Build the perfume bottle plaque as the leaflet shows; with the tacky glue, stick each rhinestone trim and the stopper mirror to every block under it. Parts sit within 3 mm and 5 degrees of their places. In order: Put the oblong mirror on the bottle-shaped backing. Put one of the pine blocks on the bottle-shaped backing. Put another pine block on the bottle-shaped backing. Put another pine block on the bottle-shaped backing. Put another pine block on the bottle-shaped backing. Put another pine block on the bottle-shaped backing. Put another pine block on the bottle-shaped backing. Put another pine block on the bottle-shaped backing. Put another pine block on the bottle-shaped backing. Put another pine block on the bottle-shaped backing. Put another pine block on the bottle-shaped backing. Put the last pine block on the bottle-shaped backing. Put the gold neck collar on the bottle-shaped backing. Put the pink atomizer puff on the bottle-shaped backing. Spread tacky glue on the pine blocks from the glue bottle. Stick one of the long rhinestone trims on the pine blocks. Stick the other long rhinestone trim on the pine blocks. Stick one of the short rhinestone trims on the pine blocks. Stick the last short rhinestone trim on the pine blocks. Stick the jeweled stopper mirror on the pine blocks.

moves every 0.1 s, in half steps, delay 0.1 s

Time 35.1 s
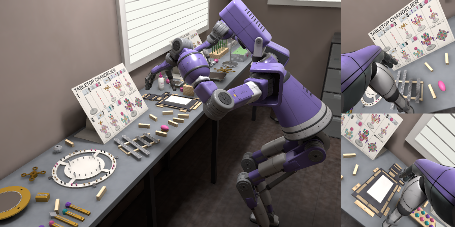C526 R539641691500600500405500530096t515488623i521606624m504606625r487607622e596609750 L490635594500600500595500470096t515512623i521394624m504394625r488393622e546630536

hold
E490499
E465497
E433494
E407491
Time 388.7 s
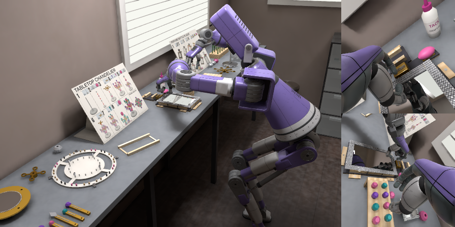C526 R533665747500600500414500449035t515522625i523571625m506572626r490540566e621639772 L487694711502600499589497454016t517474607i517431608m506456574r490460566e518639624

L498524515
L498520507
L499516502
hold
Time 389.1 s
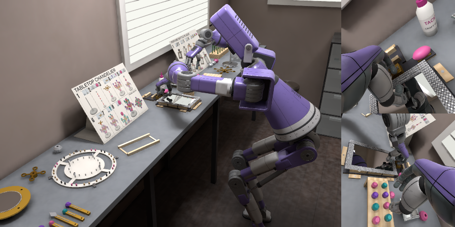C526 R533665747500600500414500449035t515522625i523571625m506572626r490540566e621639772 L486698712502600499589497454016t517475607i517432607m506456574r490460566e519642626

L502504500
L502504500500500498500
hold
hold
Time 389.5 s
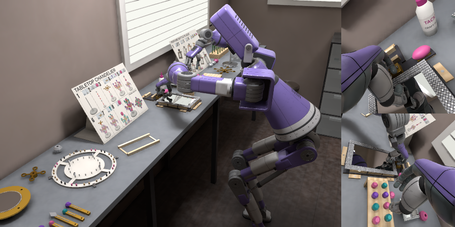C526 R533665747500600500414500449035t515522625i523571625m506572626r490540566e621639772 L486698712503600499589497454016t517475607i517432607m506456574r490460566e518642626

Lt501496499i500503500
Lt501495499i501505500
hold
Li500504501
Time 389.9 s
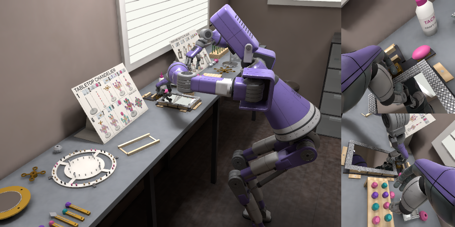C526 R533665747500600500414500449035t515522625i523571625m506572626r490540566e621639772 L486698712503600499589497454009t517470606i518436607m506456574r490460566e518642626

Lt500499500i500504501
Lt500499501i500504501
Lt500498500i500504500
Lt500496500i500500501
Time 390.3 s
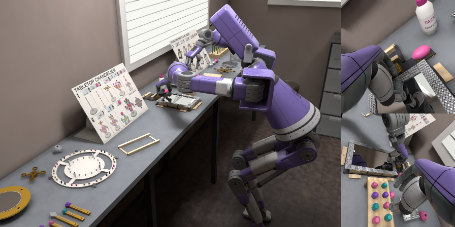C526 R533665747500600500414500449035t515522625i523571625m506572626r490540566e621639772 L486698712503600499589497454007t517469607i518439608m506456574r490460566e518642626

Lt500499499i500501500
Lt501497498i501504498m500500497r500500498
Lr500500497
Lt501496498m500500497
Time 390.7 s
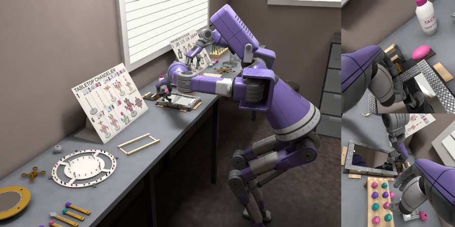C526 R533665747500600500414500449035t515522625i523571625m506572626r490540566e621639772 L486698712503600499589497454006t518469607i518439607m506456572r490460564e518642626

Lt500496498m500500497r500500497
Lm500500497r500500497
Lm500500497
Lm500500497r500500497
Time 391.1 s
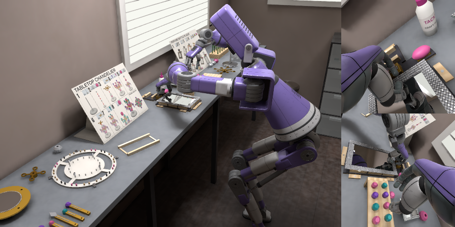C526 R533665747500600500414500449035t515522625i523571625m506572626r490540566e621639772 L487698712503600499589497454006t518469607i518439607m506456568r490460561e518642626

L500502498
L499502494m500500497r500499498
L496504493
L496504493
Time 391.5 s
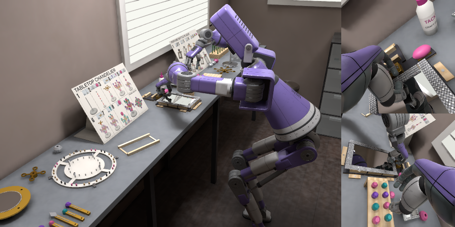C526 R533665747500600500414500449035t515522625i523571625m506572626r490540566e621639772 L486698711503600499589497454006t518469607i518439607m506456565r490459558e518642626

L496502493m500499499r500499499
L496502493
L496502493500498500500
L496502493
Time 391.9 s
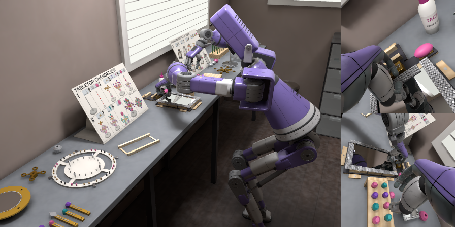C526 R533665747500600500414500449035t515522625i523571625m506572626r490540566e621639772 L486698710503600499589497454007t518469607i518439608m506455564r490458557e518642625

L496502493
L496502491
L494502491
L494502493
